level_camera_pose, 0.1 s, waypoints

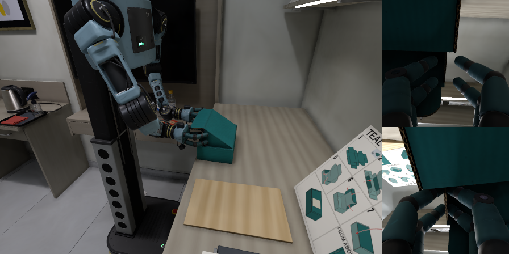R 50 431 734, 94 0 -34, 33 -14 93, 0, tips 18 -6 131, 19 6 131, -19 8 131, -19 -5 131. L 76 433 941, 97 1 -24, 24 2 97, 23, tips 19 21 131, 19 -19 131, -19 -19 131, -19 20 130. Base. Camera 1389, -1 46 89, 100 2 0
R513608433594500466533486593000t500500500i500500500m500500500r500500500 L519608485597501476524502597023t500500500i500500500m500500500r500500500 B500500500

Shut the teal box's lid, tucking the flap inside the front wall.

R513608433594501466534486593000t501523487i500467476m500466475r500530478 L506607489596509474526500597023t500499501
